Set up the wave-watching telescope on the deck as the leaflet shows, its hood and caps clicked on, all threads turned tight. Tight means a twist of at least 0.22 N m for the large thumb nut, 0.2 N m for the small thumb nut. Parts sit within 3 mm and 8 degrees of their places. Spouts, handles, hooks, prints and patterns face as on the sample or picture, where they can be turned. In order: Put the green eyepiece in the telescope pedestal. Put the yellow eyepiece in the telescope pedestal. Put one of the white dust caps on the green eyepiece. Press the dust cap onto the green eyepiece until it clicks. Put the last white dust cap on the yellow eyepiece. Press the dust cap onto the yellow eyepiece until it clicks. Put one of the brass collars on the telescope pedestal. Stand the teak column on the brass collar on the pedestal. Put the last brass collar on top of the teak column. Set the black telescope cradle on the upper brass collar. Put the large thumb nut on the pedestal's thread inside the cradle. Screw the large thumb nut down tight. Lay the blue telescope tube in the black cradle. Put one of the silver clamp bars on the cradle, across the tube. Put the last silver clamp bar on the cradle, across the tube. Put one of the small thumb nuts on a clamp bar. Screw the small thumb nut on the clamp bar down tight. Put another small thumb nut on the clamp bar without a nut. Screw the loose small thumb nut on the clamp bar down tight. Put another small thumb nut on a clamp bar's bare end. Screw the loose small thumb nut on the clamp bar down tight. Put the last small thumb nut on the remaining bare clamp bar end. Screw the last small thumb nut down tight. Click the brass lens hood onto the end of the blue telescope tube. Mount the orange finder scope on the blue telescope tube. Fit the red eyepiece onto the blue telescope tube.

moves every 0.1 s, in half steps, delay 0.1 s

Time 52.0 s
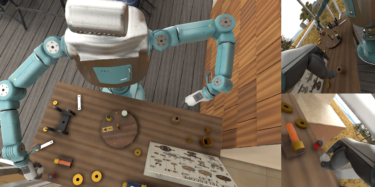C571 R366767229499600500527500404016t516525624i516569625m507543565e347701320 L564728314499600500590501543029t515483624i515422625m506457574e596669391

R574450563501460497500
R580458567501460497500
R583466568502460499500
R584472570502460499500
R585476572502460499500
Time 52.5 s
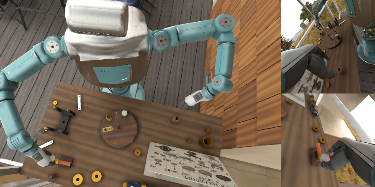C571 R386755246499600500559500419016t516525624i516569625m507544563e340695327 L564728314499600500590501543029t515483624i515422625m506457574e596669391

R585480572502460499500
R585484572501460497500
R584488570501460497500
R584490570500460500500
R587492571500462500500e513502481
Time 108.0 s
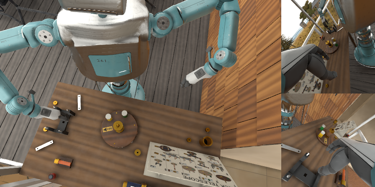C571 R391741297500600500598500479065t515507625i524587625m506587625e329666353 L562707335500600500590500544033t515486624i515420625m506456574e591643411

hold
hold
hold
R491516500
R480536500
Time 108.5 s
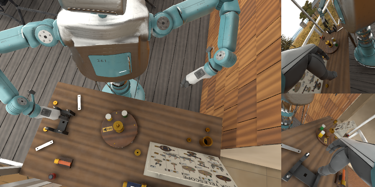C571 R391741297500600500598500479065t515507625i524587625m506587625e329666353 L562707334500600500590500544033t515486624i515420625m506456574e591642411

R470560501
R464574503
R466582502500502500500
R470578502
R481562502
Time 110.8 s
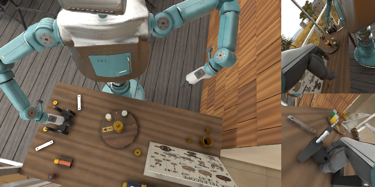C571 R382779298500600500598500479044t515516625i524575626m507575626e335686349 L562707334500600500590500544033t515486624i515420625m506456574e591642411

Rt502520496i499492498m500492497
Rt502527494i499488497m499488496
Rt502525494
R500486500t502526494i498485497m499485496
R500462500
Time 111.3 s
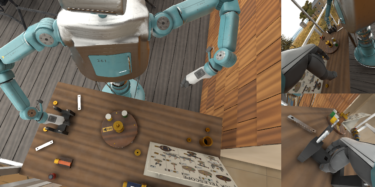C571 R382780298500600500598500479042t515517624i524575625m506575625e335686349 L562707334500600500590500544033t515486624i515420625m506456574e591642411

R507444497500506500500
R521438497500516500500
R543438494500526500500
R568434491500532500500
R590436490500534500500
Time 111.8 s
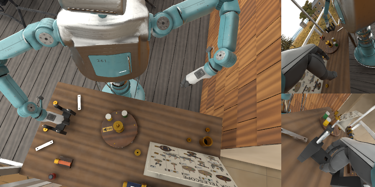C571 R387766297499600500594501467042t515517624i523574625m506574625e332678351 L562707334500600500590500544033t515486624i515420625m506456574e591642411

R598438489502534499500
R601444490502536499500
R600446488499536498500
R604448486499538498500
R606452487500538500500
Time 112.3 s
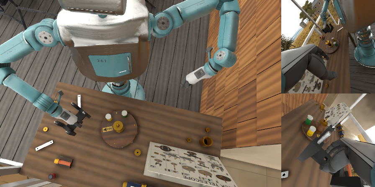C571 R413752294500600501580501440042t515517624i523574625m506574625e334682347 L562707334501600500590500544033t515486624i515420625m506456574e591642411

R608454487500538500500
R608456487499536498500
R608460487497536499500t501527493i499487497
R609464488498536501500
R611470488500536500500
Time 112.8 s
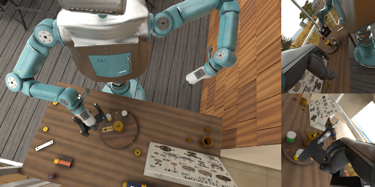C571 R440741291500600500557500418042t515517624i523574625m506574626e354703333 L562707334501600500590499544033t515486624i515420625m506456574e591642411

R613476489500536500500
R610484490500536500500
R597498491500534500500
R572512494500528500500
R536522497500518500500
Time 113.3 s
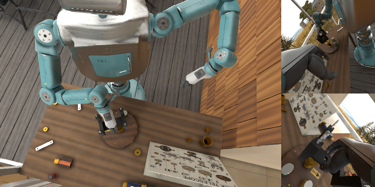C571 R467738288500600501528501404042t515517624i523574625m506574626e389715322 L562707334501600500590499544033t515486624i515420625m506456574e591642411

R511522500
hold
R501502502
R501498502
hold
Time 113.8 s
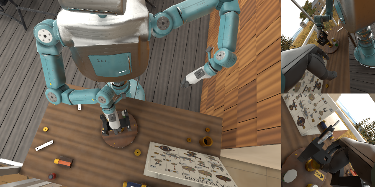C571 R470742288500600501523501403042t515517624i523574625m506574626e396717323 L562707334500600500590500544033t515486624i515420625m506456574e591642411

hold
hold
hold
R500500500498500501500
R500504500
R500508500499500503500
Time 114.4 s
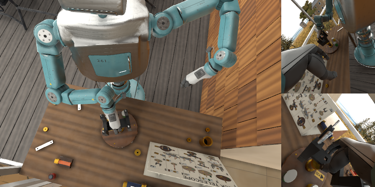C571 R470742288500600500523500403042t515517624i523574625m506574626e395717323 L562707334500600500590500544033t515486624i515420625m506456574e591642411

R502508499
R502508499498500501500
R500510500
R498510501
R500508500
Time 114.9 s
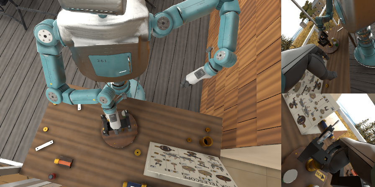C571 R470745288499600499523499403042t515517624i523574625m506574626e395718324 L562707334500600500590500544033t515486624i515420625m506456574e591642411

R500508500
R500510500
R500510500
R500510500
R500510500
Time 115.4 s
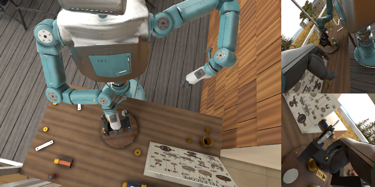C571 R470748288499600499523499403042t515517624i523574625m506574626e395718325 L562707334500600500590500544033t515486624i515420625m506456574e591642411

R500510500
R500508500
R500508500
R501506502
hold
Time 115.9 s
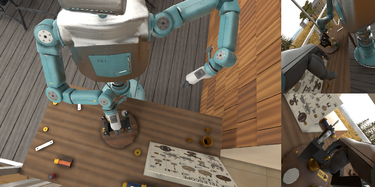C571 R470751288499600499523499403042t515517624i523574625m506574626e394719326 L562707334500600500590500544033t515486624i515420625m506456574e591642411

hold
R500498500
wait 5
R500498500500496500500
R500498500500492500500
R500498500500492500500
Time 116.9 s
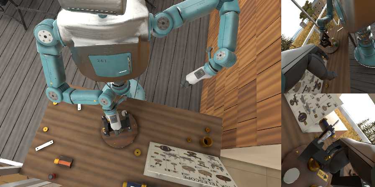C571 R470751288499600499524500403042t515517624i523574625m506574626e394719326 L562707334500600500590500544033t515486624i515420625m506456574e591642411

hold
hold
R500500500t501521496i500490498m500489496
R500502500t500507499i500497499m500496499
Rt500499500i500501500m500501500
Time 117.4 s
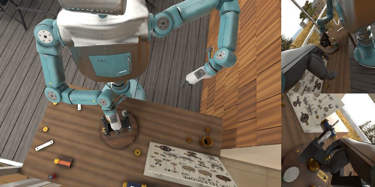C571 R470751288499600499527500404042t515517624i523574625m506574626e393719326 L562707334500600500590500544033t515486624i515420625m506456574e591642411

R500500500t500499500i499501500m500501500
R500498500t500499500i500502500m500502500
Rt500498500i500502500m500502500
R500498500t500495500i500506500m500506500
R500494500t501493500i500507500m500508500
R500482500t501496500i500506500
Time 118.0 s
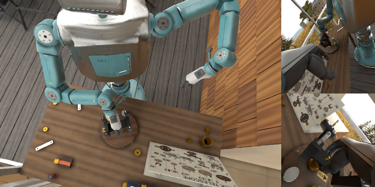C571 R470751288499600499527500404050t514513624i523578625m506578626e393719326 L562707334500600500590500544033t515486624i515420625m506456574e591642411

R500470500
R498468501
R500472500
R500482500
hold
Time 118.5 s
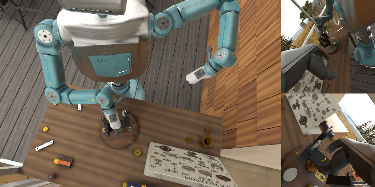C571 R470745288499600499527499404060t515509624i524584625m506584626e394718324 L562707334500600500590500544033t515486624i515420625m506456574e591642411

hold
hold
R492480497500492500500t500506500i500495500m500495500
R484456494500482500500
R473428488500478500500t500504500i500499500m500499499
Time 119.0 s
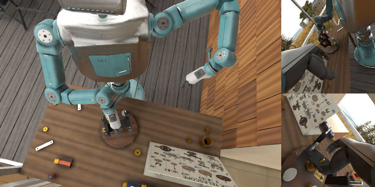C571 R470742288499600499529499404059t515510624i523583625m506584626e394717323 L562707334500600500590500544033t515486624i515420625m506456574e591642411

R464412483500476500500t500511499i500495500m500495499e464458464
R456402480500474500500t500503500i500498500m500498500e458450460
R455408478502474499500t501512498i500493499m500492499
R464432483502476499500t500496500i500501500m500501500
R478460490500480500500
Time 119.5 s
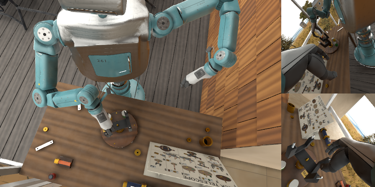C571 R460721284499600499549499413042t515520624i523577625m506577625e385707315 L562707334500600500590500544033t515486624i515420625m506456574e591643411

R489482496
hold
hold
hold
B502502504
B508509517
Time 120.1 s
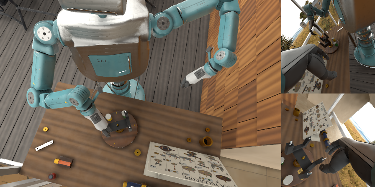C571 R457715282500600499556499417048t515515624i524578625m506579625e381704313 L562707334500600500590500544033t515486624i515420625m506456574e591643411

B517519535
B524528550
B529533560
B530535564
B529534562
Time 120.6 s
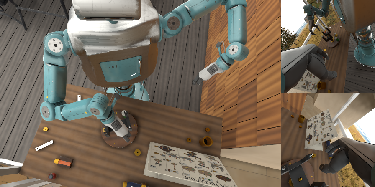C571 R479715276500600499566499424048t515515624i524578625m506579625e405704295 L577707340501600500584499555033t515486624i515420625m506456574e598643421

B524529553
B518521539
B510511521
hold
hold
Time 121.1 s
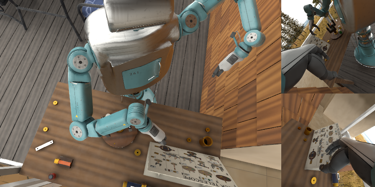C571 R519715271499600499579500439048t515515624i524578625m506579625e437704277 L603707353500600500571500570033t515486624i515420625m506456574e605643434

hold
hold
hold
hold
hold
